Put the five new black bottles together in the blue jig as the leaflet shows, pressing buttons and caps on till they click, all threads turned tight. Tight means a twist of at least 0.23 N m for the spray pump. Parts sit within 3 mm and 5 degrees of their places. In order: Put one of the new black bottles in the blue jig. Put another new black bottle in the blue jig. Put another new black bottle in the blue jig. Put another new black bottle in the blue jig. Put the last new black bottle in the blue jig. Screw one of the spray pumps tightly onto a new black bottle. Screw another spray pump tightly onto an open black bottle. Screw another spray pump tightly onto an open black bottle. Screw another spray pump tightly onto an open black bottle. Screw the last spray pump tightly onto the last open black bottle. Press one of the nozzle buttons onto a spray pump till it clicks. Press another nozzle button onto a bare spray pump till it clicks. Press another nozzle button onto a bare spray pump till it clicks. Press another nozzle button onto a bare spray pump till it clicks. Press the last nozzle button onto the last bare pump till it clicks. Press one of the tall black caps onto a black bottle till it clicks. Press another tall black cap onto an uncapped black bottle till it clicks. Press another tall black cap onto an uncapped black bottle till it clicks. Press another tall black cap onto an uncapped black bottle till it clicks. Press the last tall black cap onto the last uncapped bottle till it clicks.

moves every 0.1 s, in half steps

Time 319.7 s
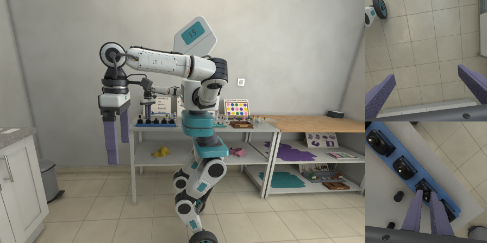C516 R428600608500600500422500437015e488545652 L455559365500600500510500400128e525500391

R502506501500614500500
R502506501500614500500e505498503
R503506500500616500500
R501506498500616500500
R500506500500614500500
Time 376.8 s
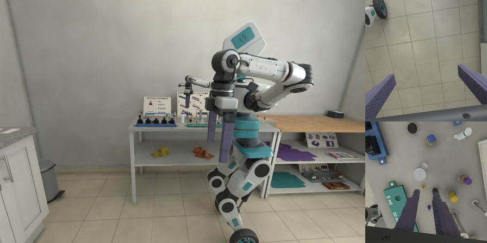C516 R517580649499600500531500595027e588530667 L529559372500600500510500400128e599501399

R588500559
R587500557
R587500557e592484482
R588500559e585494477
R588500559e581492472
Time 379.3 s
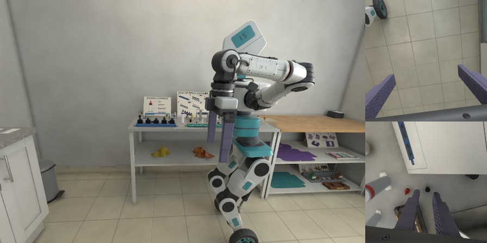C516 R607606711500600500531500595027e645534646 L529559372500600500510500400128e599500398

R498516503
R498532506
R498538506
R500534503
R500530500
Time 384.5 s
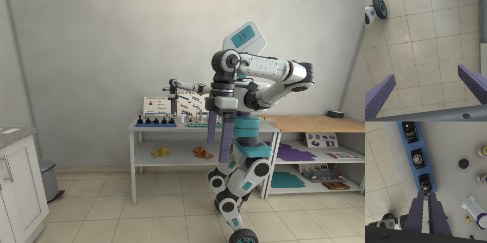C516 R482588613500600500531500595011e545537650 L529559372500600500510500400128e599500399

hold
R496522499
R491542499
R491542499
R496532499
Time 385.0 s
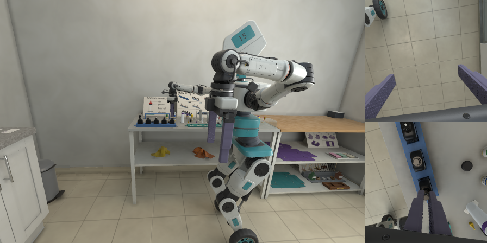C516 R480595613500600500531500595011e545539650 L529559372500600500510500400128e599500398

R500526500
R502520501
R500512500
hold
hold
R500506500500500500510
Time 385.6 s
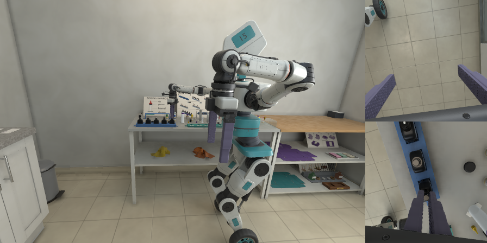C516 R480598613500600500531500595011e545540650 L529559372500600500510500400128e599500398

R500500500500500500516
hold
hold
hold
R500496500
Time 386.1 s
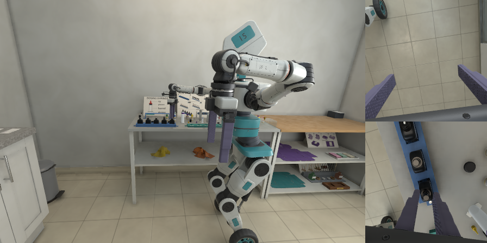C516 R480598613500600500531500595027e545540650 L529559372500600500510500400128e599500398

R503480502
R511466505
R534468514500496500500
R560478523500492500500
R577488530501490498500
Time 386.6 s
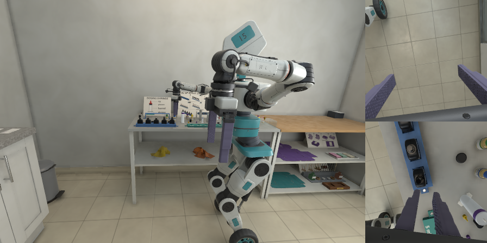C516 R490591617499600500527500596027e551537655 L529559372500600500510500400128e599500398

R586494535501488498500
R589498534498488499500
R590502535498488499500
R586508535500488497500
R578512532500490497500
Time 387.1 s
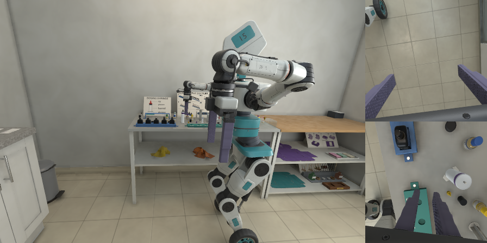C516 R513591627499600500516500599027e575532665 L529559372500600500510500400128e599500398

R560518523500492497500
R538522515
R517514507500498500500
hold
hold
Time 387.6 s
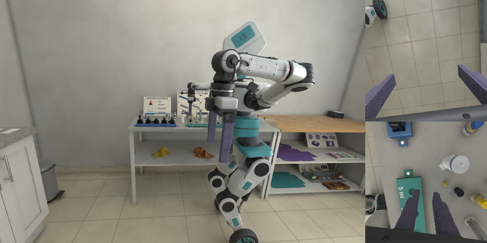C516 R521595630499600500513500599027e586529667 L529559372500600500510500400128e599500398

hold
R500500500
hold
B493500500
B481500500
R503498500500500500500 B467500500
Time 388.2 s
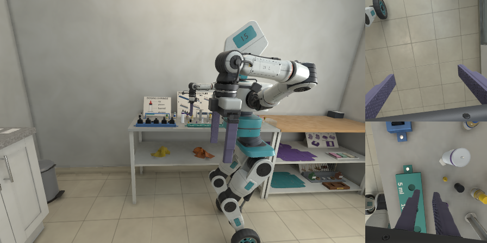C516 R526595630500600500513500599027e590529667 L534559373500600500510500400128e602500399

R504498501 B455500500
B446500500
B441500500
B440500500
B442500500
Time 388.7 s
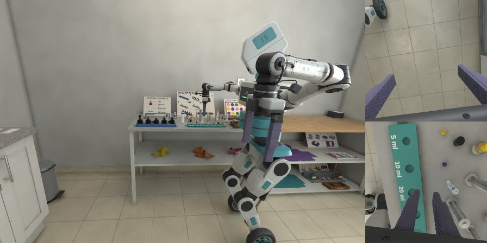C516 R553595633500600500513500599027e619529670 L562559375500600500510500400128e632500402

B448500500
B456500500
B467500500
B480500500
B493500500
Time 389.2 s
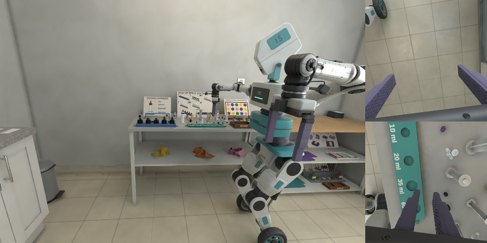C516 R576595635499600500513500599027e641529672 L584559377500600500510500400128e654500404

hold
hold
hold
hold
hold
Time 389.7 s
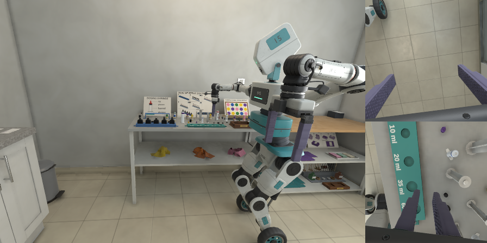C516 R575595635500600500513500599027e641529672 L583559377500600500510500400128e653500404

R503498502
R523492512500498500500
R547486524500494500500
R571488539500490500500
R588494546500488500500
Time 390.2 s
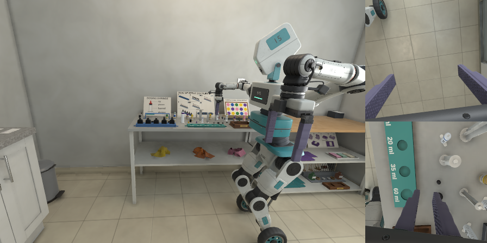C516 R587592642499600501508499600027e653524672 L583559377500600500510500400128e653500404

R597498550498488499500e621464471
R596500552498486499500e618474462
R594502550500486500500e611480452
R589506547501488498500e598484450
R572510537500492497500e569494459
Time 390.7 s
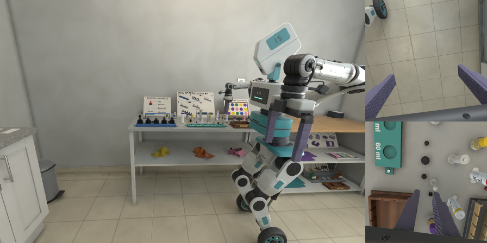C516 R612593655499600500496500600027e685517661 L584559377500600500510500400128e653500404

R547512527500494497500e545494471
R524510515
hold
hold
hold
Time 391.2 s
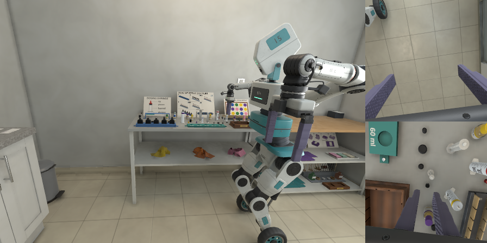C516 R617595658500600500494500600027e691516657 L583559377500600500510500400128e653500404

R500518503
R501540506
R501560506
R500570503e489512512
R500564500
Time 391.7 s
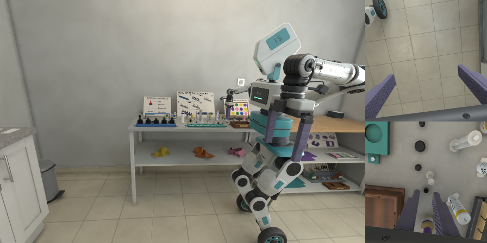C516 R617609659501600500494500600027e689518659 L583559377500600500510500400128e653500404

R500552500
R502538501502500501500
R500526500
R500514500
hold
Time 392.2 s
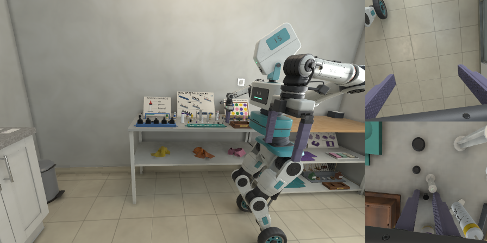C516 R617617659500600500494500600027e686519661 L583559377500600500510500400128e653500404

hold
hold
R500500500500500500473
hold
hold
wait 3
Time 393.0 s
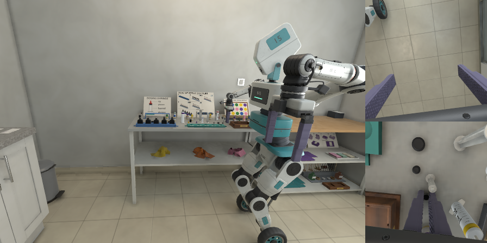C516 R617617659500600500494500600011e686519661 L583559377500600500510500400128e653500404

R500484500
R500458500
R500430497e523496485
R498408496e524496483
R494402491e513494489
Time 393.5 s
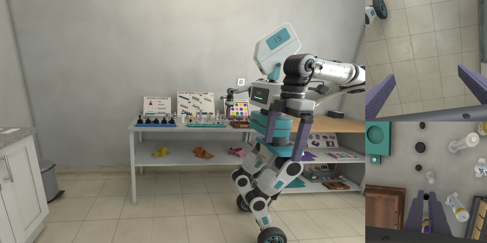C516 R617602659499600501494499600011e690517658 L583559377500600500510500400128e653500404

R489410485
R478436469
R463470449
R449492431
R440500420
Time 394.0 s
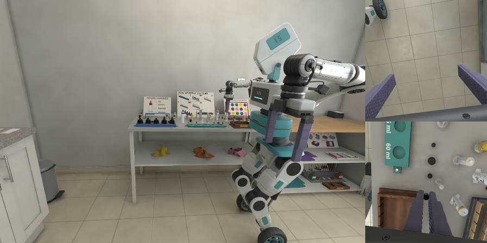C516 R609588648500600501494499600011e682516662 L583559377500600500510500400128e653500404

R439500414e405522547
R440500412e391532542
R450500422
R462502440
R475500463
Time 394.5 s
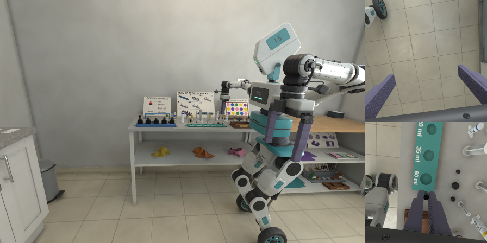C516 R595588626500600501494499600011e654523671 L583559377500600500510500400128e653500404

hold
R498500499499500502500
R500500500
hold
B502500500
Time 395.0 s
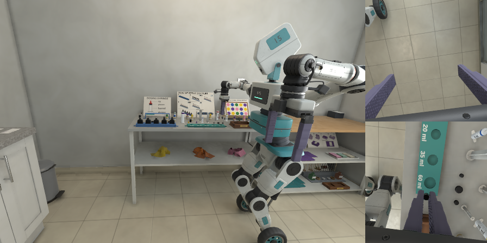C516 R594588624500600500494500600011e652524672 L583559377500600500510500400128e653500404

B507500500
B515500500
B522500500
B529500500
B536500499
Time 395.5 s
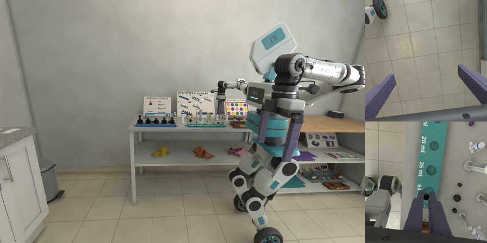C516 R584588623500600500494500600011e643524671 L574559376500600500510500400128e644500403

B542500499
B548500500
B553500500
B558500499
B562500499
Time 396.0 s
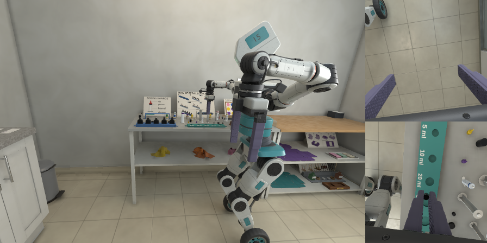C516 R557588621500600500494500600011e616524668 L547559374500600500509500400128e617500400

B565500499
B567500500
B569500500
B570500499
B570500499
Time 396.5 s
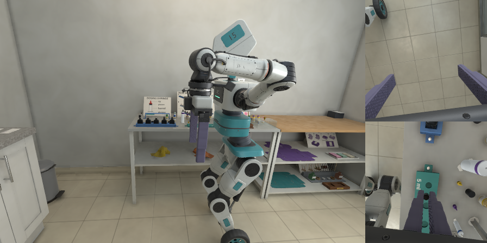C516 R520588618500600500494500600011e579524665 L509559371500600500509500400128e579500397

B569500499
B568500499
B566500499
B563500500
B559500500
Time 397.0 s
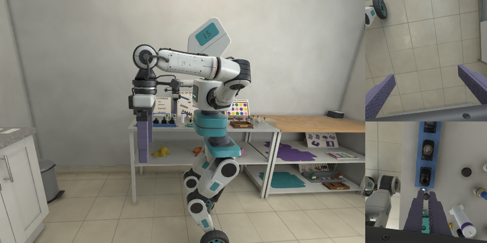C516 R483588615500600500495500600011e542524662 L471559368500600500509500400128e541500394

B555500499
B549500499
B544500500
B538500500
B531500500
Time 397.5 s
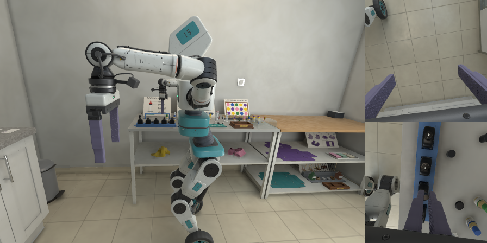C516 R457588612500600500495500600011e516524659 L444559365500600500509500400128e515500391

B524500500
B517500500
B509500499
hold
hold
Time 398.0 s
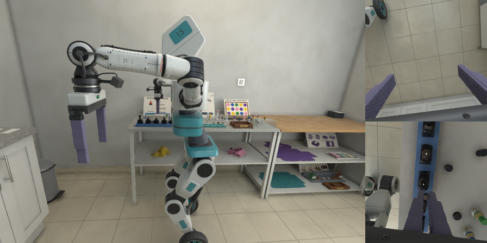C516 R449588612500600500495500600011e508524659 L436559365500600500508500400128e506500391

hold
hold
R486520492
R476538485
R482542487
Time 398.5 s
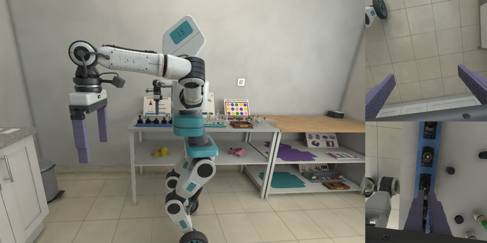C516 R447592610500600500495500600011e504525659 L437559365500600500508500400128e507500391

R492534494
R498526499
R500522500
hold
R500512500
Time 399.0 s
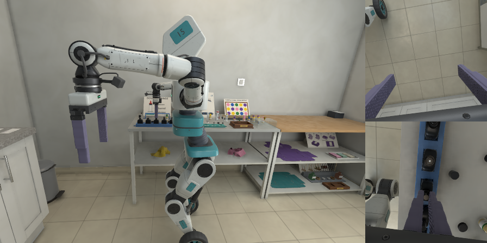C516 R446598610500600500495500600011e502526659 L437559365500600500508500400128e507500391

hold
hold
R500506500498500499510
R500502500498500499516
R498500499
hold
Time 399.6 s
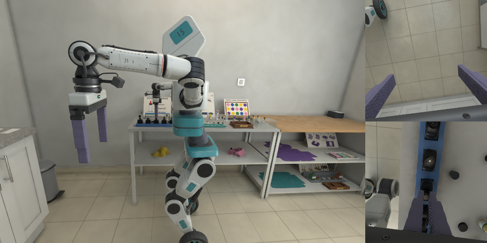C516 R446598609500600500495500600016e502526659 L436559365500600500508500400128e507500391

hold
hold
hold
R502496501
R500472503
R501446506501498498500
